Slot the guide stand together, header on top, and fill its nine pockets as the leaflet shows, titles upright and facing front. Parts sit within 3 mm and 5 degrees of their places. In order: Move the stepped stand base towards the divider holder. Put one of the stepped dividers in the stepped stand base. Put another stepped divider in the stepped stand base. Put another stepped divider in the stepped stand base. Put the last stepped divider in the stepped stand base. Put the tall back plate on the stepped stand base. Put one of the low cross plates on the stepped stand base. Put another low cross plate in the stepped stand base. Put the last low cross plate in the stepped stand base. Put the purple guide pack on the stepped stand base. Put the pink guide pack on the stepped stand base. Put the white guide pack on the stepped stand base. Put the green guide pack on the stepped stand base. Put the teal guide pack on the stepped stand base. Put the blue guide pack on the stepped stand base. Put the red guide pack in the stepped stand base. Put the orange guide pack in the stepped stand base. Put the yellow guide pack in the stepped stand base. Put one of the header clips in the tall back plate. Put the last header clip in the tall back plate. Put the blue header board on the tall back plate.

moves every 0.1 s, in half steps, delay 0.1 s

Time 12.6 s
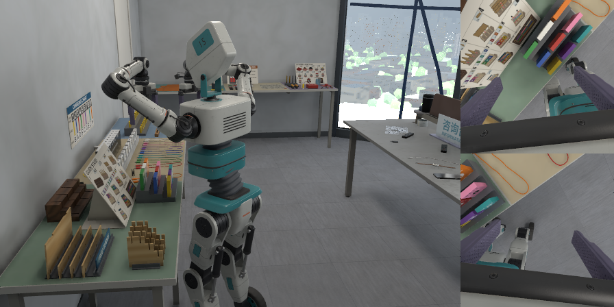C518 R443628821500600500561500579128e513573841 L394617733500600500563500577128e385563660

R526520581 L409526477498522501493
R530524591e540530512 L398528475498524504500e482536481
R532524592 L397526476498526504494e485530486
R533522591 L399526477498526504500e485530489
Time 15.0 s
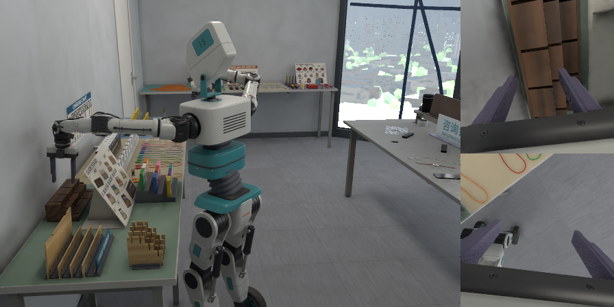C518 R456638861500600500561500579128e528587847 L300685710491600499599509506075e366604667

hold
hold
hold
L496514498
L493528497
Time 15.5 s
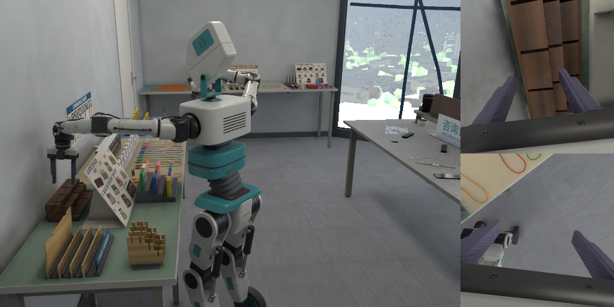C518 R456638861500600500561500579128e528587847 L300686710491600499599509507075e366605667

L492538498501498502500
L493542500
L497542499
L500538500e498510511
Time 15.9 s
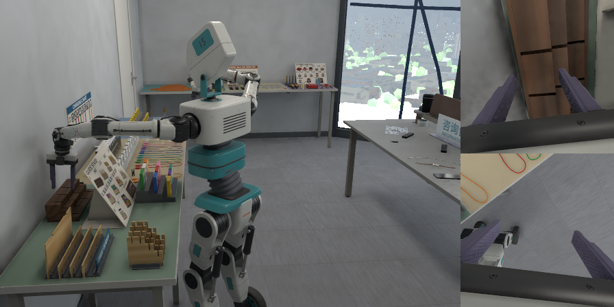C518 R456638861500600500561500579128e528587847 L299692710490600499599510508075e365609668

L499526498
L500516500
hold
hold
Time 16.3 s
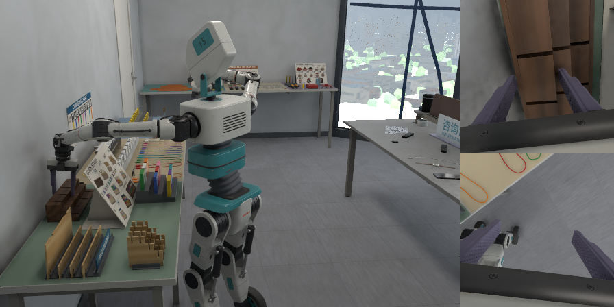C518 R456638861500600500561500579128e528586847 L298700709490599500599510508075e365611670

L500500500500500500460
L500500500500500500460
L500500500500500500460
hold
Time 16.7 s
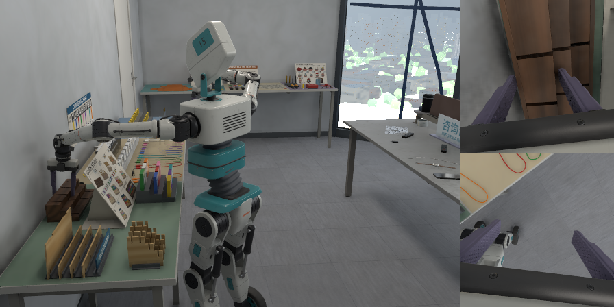C518 R456638861500600500561500579128e528586847 L298700710490599500599510508073e365611670

L503500501499500498460
L502500499500500500490
L502500499500500500490
L502500499500500500490
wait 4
L502480499
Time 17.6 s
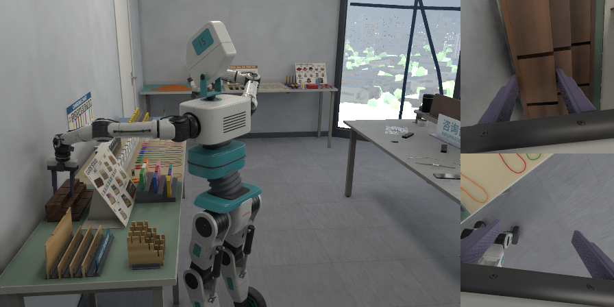C518 R456638861500600500561500579128e528586847 L298700710490599500599510507065e365611670

L502460499
L501432502
L497412502
L503394505501500502500
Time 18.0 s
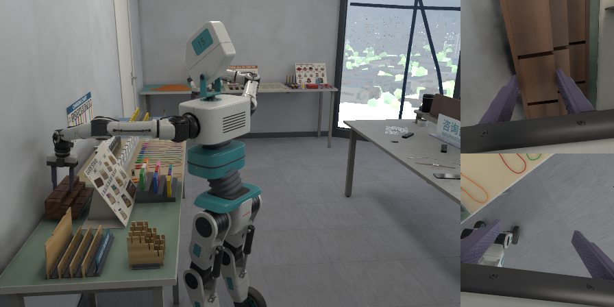C518 R455638861500600500561500579128e528587847 L298692709490599499599510507063e365609668

L508374504502500503500e506448481
L509370503502500503500e513446479
L511374502502500503500e513450484
L511380502501500504500e510454493
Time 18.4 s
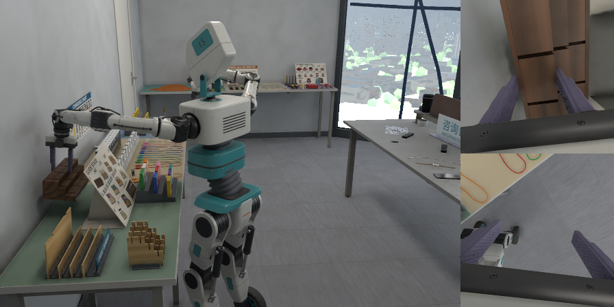C518 R455638861500600500561500579128e528587847 L300669709488599499599512507063e367599664

L509378503501500504500e512456497
L512378504501500504500e512456504
L512378504501500504500e514452510
L511380502501500504500e513454515
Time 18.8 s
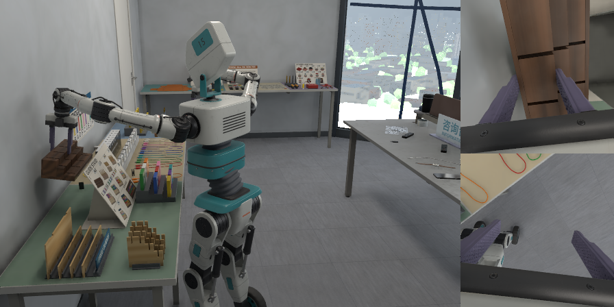C518 R455638861500600500561500579128e528587847 L302645710485599498599515507063e370589663

L515380504e516458513
L538392510502504503500e519458499
L565410516501508502500e521462485
L591440523501510497500e520478469
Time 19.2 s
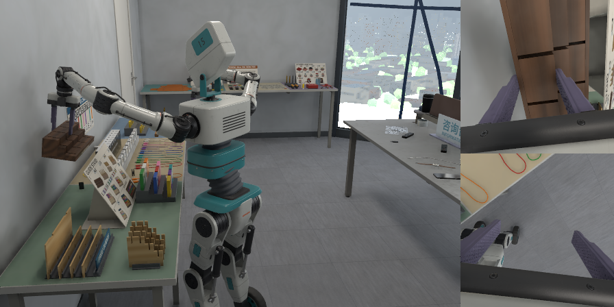C518 R455638861500600500561500579128e528586847 L307623711482598499598518505063e373580665

L604466528501512494500e517486464
L610486529500512493500e514496464
L611492528500512493500e511496473
L611494528500514490500e510494479
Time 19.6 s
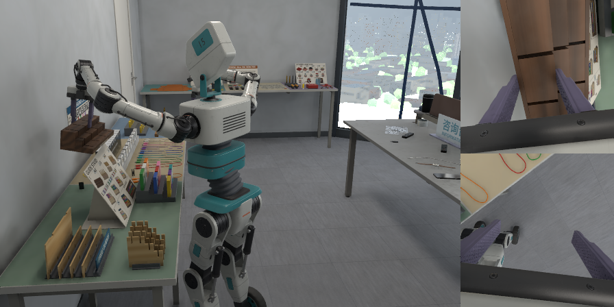C518 R455638861500600500561500579128e528587847 L329618717484599500599516497063e376577658

R503500501 L611494531500514490500e508492487
L611492531500514493500e508490494
L609494528500514493500e507488500
L593492523500512493500e505488504
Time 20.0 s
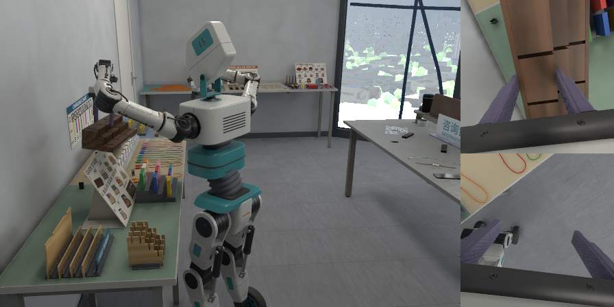C518 R455639861500600500561500579128e528587847 L353619724489599501599511487063e378576654

L574492520500508493500e504488509
L549494515498506494500e504490509
L528492510e502494506
L513490505e501496502
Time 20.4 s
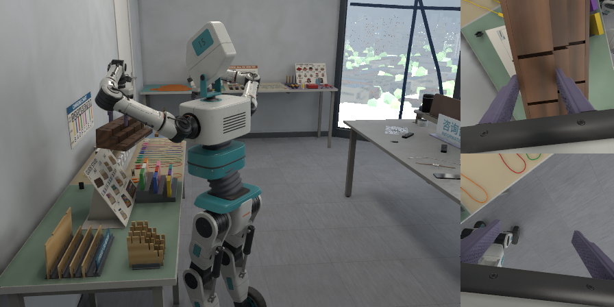C518 R456638861500600500561500579128e528587847 L366619727492600501598508481063e379574655

Le500498500
L503490501501500497500
hold
hold
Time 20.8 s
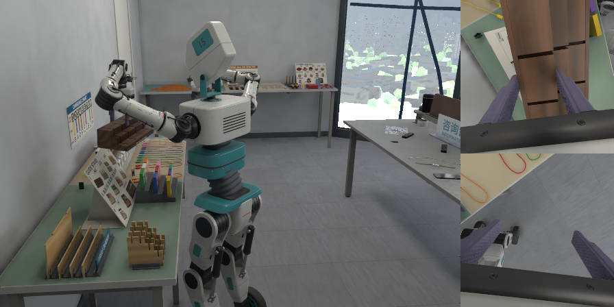C518 R455638861500600500561500579128e528587847 L367619728493600501598507481063e379574656

hold
L504490499
L506488498
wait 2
L503490501
hold
B499500497
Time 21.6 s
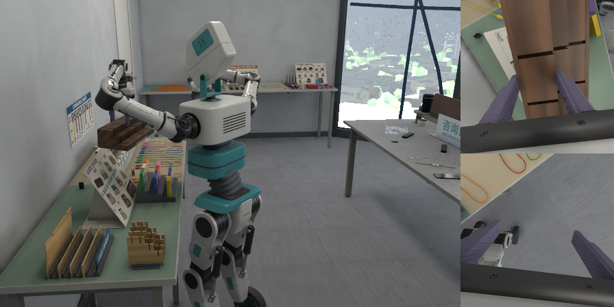C518 R455638861500600500561500579128e528587847 L368619728493600501598507481063e379574655

B497500488
B494500475
R506500501 B491500463
L507488503 B488501452
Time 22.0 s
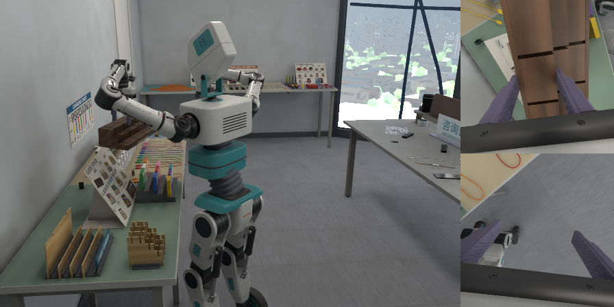C518 R464638861500600500565500576128e534587844 L369619733493600502597507476063e378574659

B486501443
R503498498 B484501435
L503490501 B483501429
R504500499 B483501426
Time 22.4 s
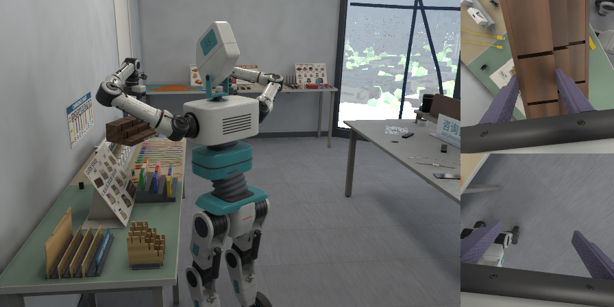C518 R496638859500600500578500563128e559587831 L379619751493600503591507459063e373574675

B483501425
B483501427
B483501431
B484501436
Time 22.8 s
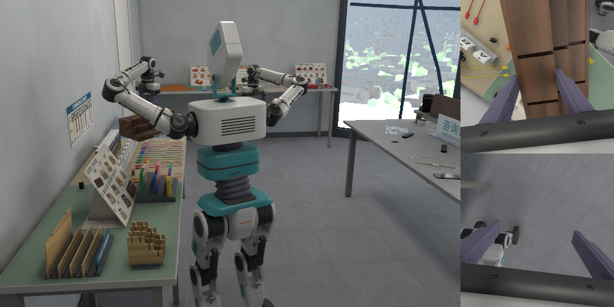C518 R533639848500600500590500544128e589587806 L395619770494600504579507439063e372574697

B486501444
B489501454
L501490497 B492500465
R498498501 B495500477
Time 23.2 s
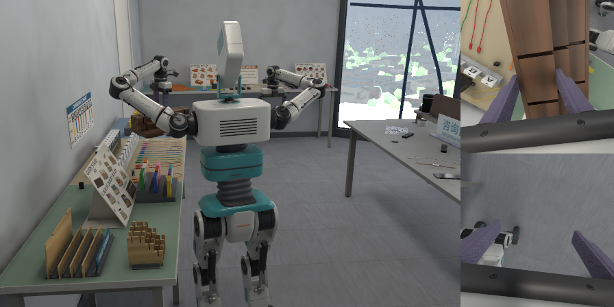C518 R558638835500600500596500529128e607587783 L409619780495600505568507427063e375574714

L501490497 B498500489
R497500499 L498490497 B495500496
B485500496
L503488493499500498500 B472500491
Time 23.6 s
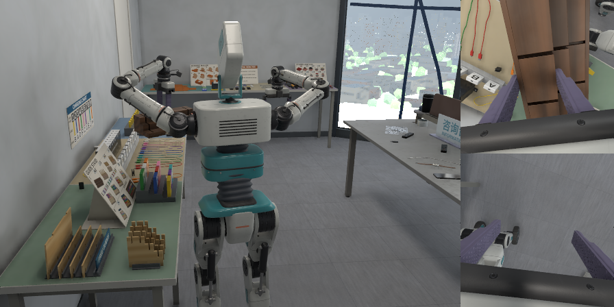C518 R562639832500600500597500525128e611587777 L411620781495600505566507425063e376574717

B460501486
B451501483
B444501481
B440501479
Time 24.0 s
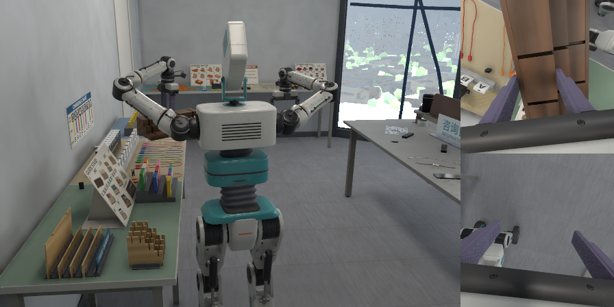C518 R572639811500600500598500521128e617587757 L419619767496600505562507422063e380574706

L503488498 B438501478
R503498498 B438501478
B441501480
B447501482
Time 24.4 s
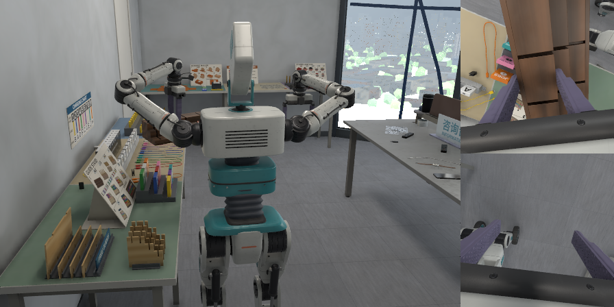C518 R586638779500600500599500515128e627587723 L430619745496600506557507418063e387574688

R498500501 B456501485
L500492500 B466501488
B477500492
B489500496
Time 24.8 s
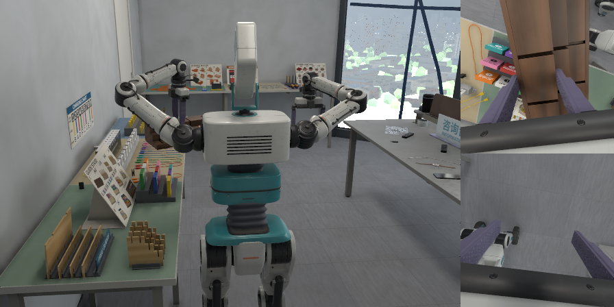C518 R593638757500600500599500510128e632587697 L436619730496600506553507416063e391574673

B498500502
R501502502 B501500510
B500500519
B500500527
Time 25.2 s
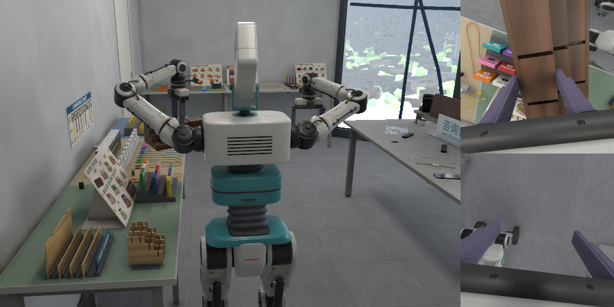C518 R592639758500600500599500512128e632587695 L435619728496600506555507417063e391574670

R499498496 B499500535
R498500501 L501490497 B499500544
B500500551
B500500558
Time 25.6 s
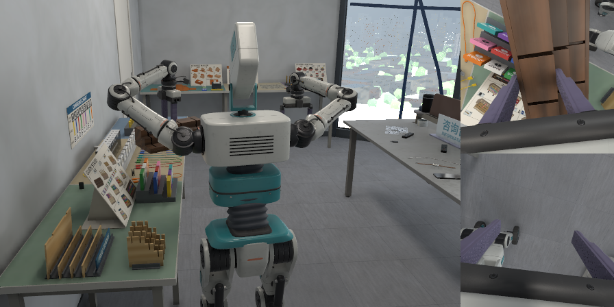C518 R576639766500600500597500524128e625587707 L425619718496600505564507424063e388574657

L501490497 B500500563
B500500569
B500500573
R499500498 B500500576
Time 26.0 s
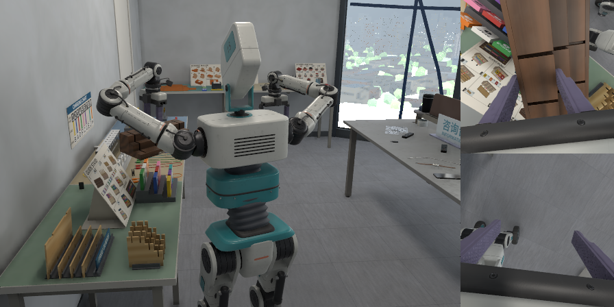C518 R548638776500600500590500543128e609587727 L409619698495600505578507438063e386574632

B500500578
L503488498 B500500580
B500500581
B500500580
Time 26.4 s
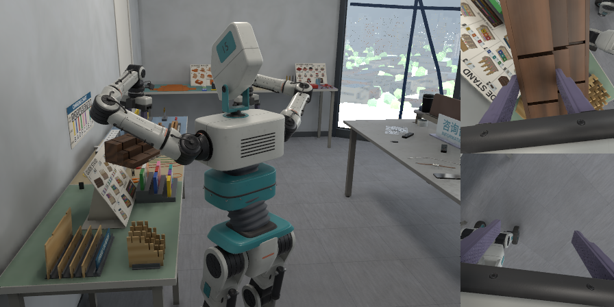C518 R513639780500600500577500563128e584587748 L397619671494600503591507459063e390574602

B500500578
R503498501 L504490499499500498500 B500500576
B500500573
B500500568
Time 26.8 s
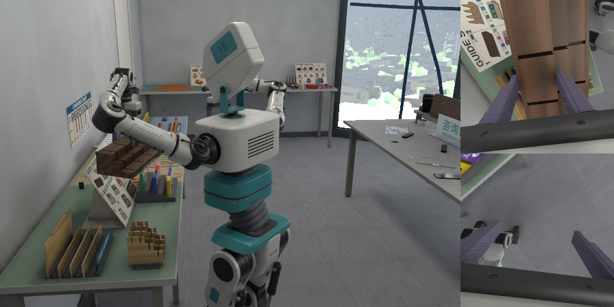C518 R478638776500600500560500580128e554587761 L392619642493600501598507482063e402574573

B500500562
B500500556
L504488502499500498500 B500500550
R503500501 B500500543
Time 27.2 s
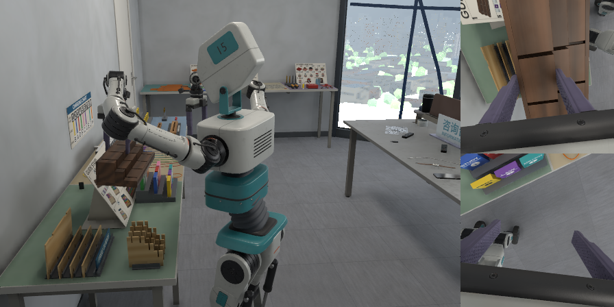C518 R452638767500600500544500590128e529587767 L392619619493600500600507500063e416574553

R504500502 B500500535
B500500526
B500500517
R504500502 L502490503 B500500509
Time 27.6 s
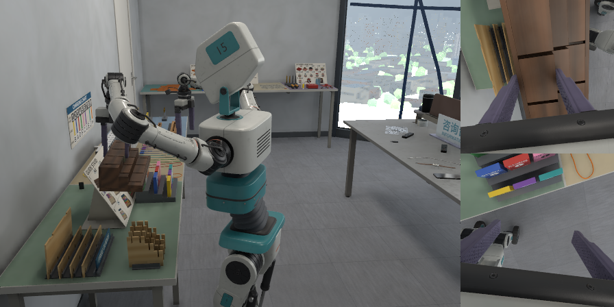C518 R441638761500600500536500593128e514587768 L394619608493600499599507510063e425574543

hold
hold
hold
hold
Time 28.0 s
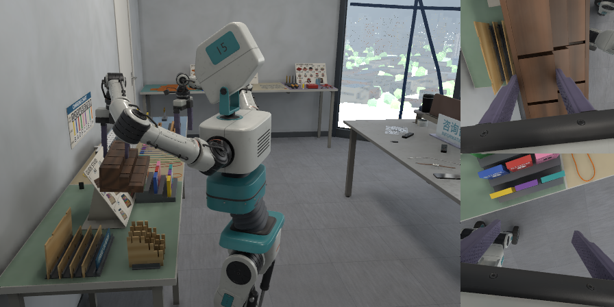C518 R439638760500600500534500594128e512587768 L395619607493600499599507511063e427574541

L502492503
L505502518
L508514536501500497500
L511532558499502496500
L511544577501502494500
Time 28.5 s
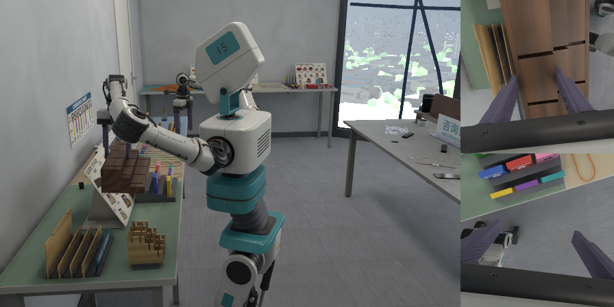C518 R439638760500600500534500594128e512587768 L395622611494600499599506511063e425574544

L514550585e472496558
L514548585502502496500e474496564
L513548583e473500570
L513550583501502494500e473506574
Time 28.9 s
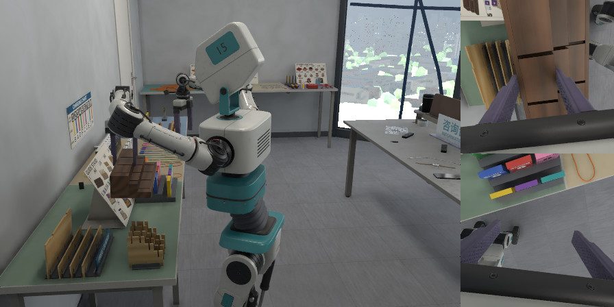C518 R439639760500600500534500594128e512587768 L397633626496600499599505511063e418573557

L512554581501502494500e475512573
L513558576501502494500e476520572
L511564570502502496500e480524567
L510572561e482530563
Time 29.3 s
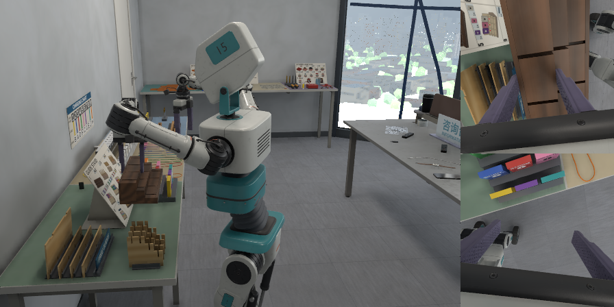C518 R439638760500600500534500594128e512587768 L399649646498600499600502509063e412576573

L509578552501502497500e482536556
L507582542e483540550
L505586533502502496500e485544542
L503586522e488546535
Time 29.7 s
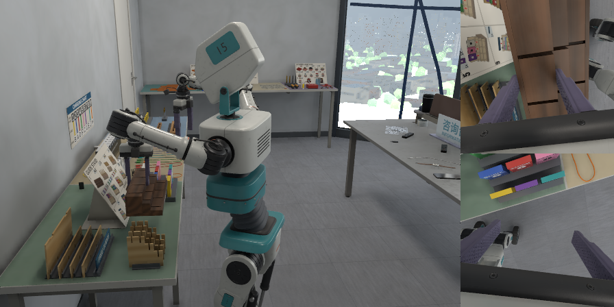C518 R439638760500600500534500594128e512587768 L401669659499600499600501508063e408584586

L503576512501500497500e490544524
L502560506e493536522
L501540502e496524515
L502522499e496518505
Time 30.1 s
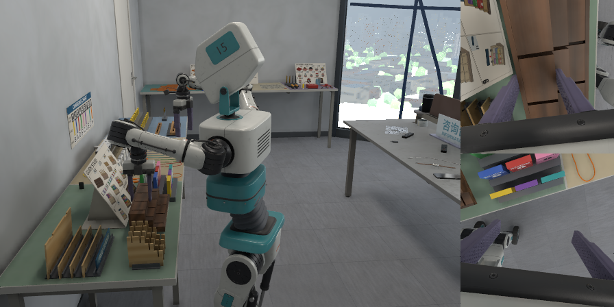C518 R439639760500600500534500594128e512587768 L401688662500600500600500508063e406594592

L502510499e498508501
L502502499
hold
hold
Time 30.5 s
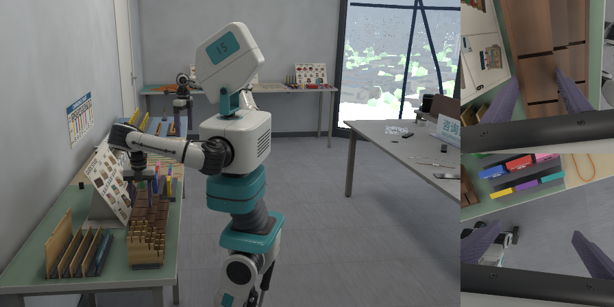C518 R439639760500600500534500594128e512587768 L401694662500600500600500508063e405597593

hold
L503490501501500497500
hold
L502500499
L502510499
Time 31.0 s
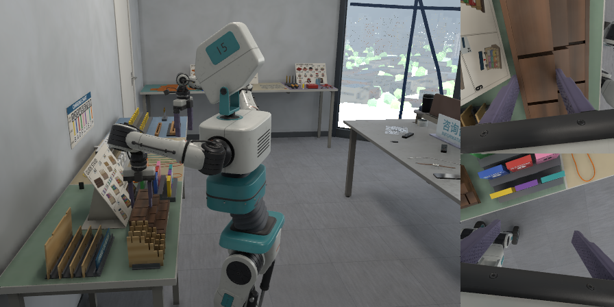C518 R439638760500600500534500594128e512587768 L401694662500600500600500508063e405597593

L502512499
L501506502
L501500502
L503498501
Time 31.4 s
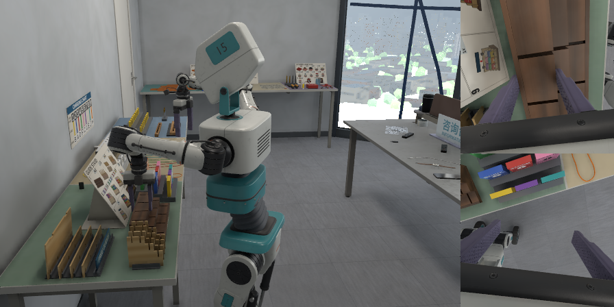C518 R439639760500600500534500594128e512587768 L401698662500600500600500508063e405599594

hold
L502492499
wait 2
L502494499
L502496499
hold
L502498499
